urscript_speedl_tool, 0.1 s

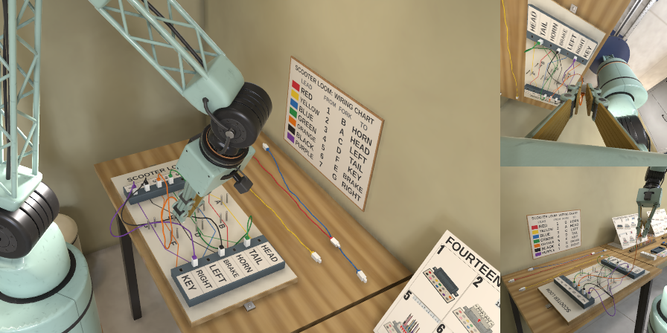R -115 750 854, -35 89 29, -66 -1 -75, 12. Camera 1029, 2 59 81, 100 -4 0

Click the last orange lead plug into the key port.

speedl(in_tool([-0.015, -0.016, 0.104, -0.16, 0.02, -0.38]), a=5)
rq_move(255)
